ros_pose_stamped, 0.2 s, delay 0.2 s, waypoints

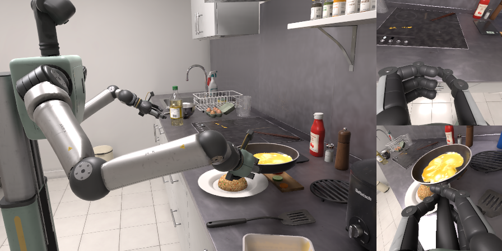R 658 -326 159, 54 72 -45, 70 -67 -24, 13, tips 0 -7 143, 23 -8 140, 0 23 147, -23 2 145. L 486 483 155, 84 -6 -54, -7 -100 1, 0, tips 0 0 145, 23 -11 109, 0 -11 108, -23 -11 109. Base. Camera 325 -1168 531, 17 95 -25, 98 -19 -5
right_pose: {position: {x: 0.6584, y: -0.3257, z: 0.1587}, orientation: {x: -0.806, y: -0.274, z: -0.433, w: 0.297}}
right_gripper: {position: 0.0126}
right_thumb: {thumb_x: 0.0000, thumb_y: -0.0069, thumb_z: 0.1430}
right_index: {index_x: 0.0230, index_y: -0.0083, index_z: 0.1399}
right_middle: {middle_x: 0.0000, middle_y: 0.0234, middle_z: 0.1470}
right_ring: {ring_x: -0.0230, ring_y: 0.0022, ring_z: 0.1448}
left_pose: {position: {x: 0.4858, y: 0.4829, z: 0.1554}, orientation: {x: 0.876, y: -0.025, z: 0.481, w: 0.022}}
left_gripper: {position: 0.0000}
left_thumb: {thumb_x: 0.0000, thumb_y: -0.0005, thumb_z: 0.1454}
left_index: {index_x: 0.0230, index_y: -0.0113, index_z: 0.1086}
left_middle: {middle_x: 0.0000, middle_y: -0.0113, middle_z: 0.1080}
left_ring: {ring_x: -0.0230, ring_y: -0.0113, ring_z: 0.1086}
base: {forward: 0.0000, left: 0.0000, turn_left: 0.000}

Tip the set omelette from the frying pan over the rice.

right_pose: {position: {x: 0.6153, y: -0.3377, z: 0.1507}, orientation: {x: -0.767, y: -0.340, z: -0.425, w: 0.339}}
right_gripper: {position: 0.0000}
right_thumb: {thumb_x: 0.0000, thumb_y: 0.0061, thumb_z: 0.1367}
right_index: {index_x: 0.0230, index_y: -0.0076, index_z: 0.1400}
right_middle: {middle_x: 0.0000, middle_y: -0.0014, middle_z: 0.1371}
right_ring: {ring_x: -0.0230, ring_y: -0.0158, ring_z: 0.1338}
left_pose: {position: {x: 0.4853, y: 0.4840, z: 0.1559}, orientation: {x: 0.877, y: -0.020, z: 0.480, w: 0.020}}
left_thumb: {thumb_x: 0.0000, thumb_y: -0.0005, thumb_z: 0.1455}
left_index: {index_x: 0.0230, index_y: -0.0109, index_z: 0.1092}
left_middle: {middle_x: 0.0000, middle_y: -0.0115, middle_z: 0.1082}
left_ring: {ring_x: -0.0230, ring_y: -0.0109, ring_z: 0.1092}
base: {forward: 0.0001, left: 0.0003, turn_left: 0.000}
